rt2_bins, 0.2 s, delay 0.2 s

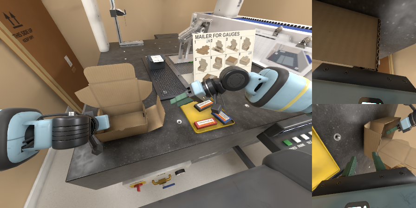R 491 -185 84, 29 70 -65, -22 71 67, 48. L 526 146 19, 67 0 -74, 1 100 1, 9. Base. Head -14 46. Camera 208 -20 400, 68 -17 -72, -25 -97 0

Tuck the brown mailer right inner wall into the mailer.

0 137 149 115 137 134 122 145 128 128 128 128 128 128 237 128 128 128 128 128
